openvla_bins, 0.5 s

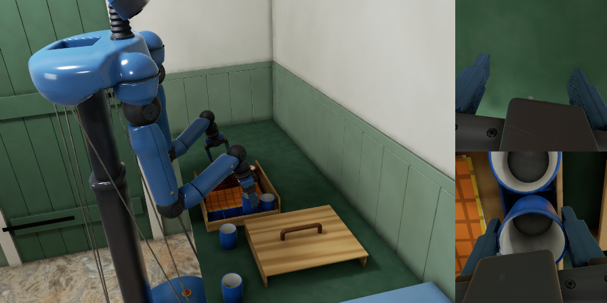R 96 195 1560, 27 84 47, 29 40 -87, 66. L -38 22 1978, 28 84 46, -94 34 -6, 90. Base. Camera 955, -8 -90 -44

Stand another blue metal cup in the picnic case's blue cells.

129 137 132 128 128 128 167 128 128 128 128 128 128 243 128 128 128
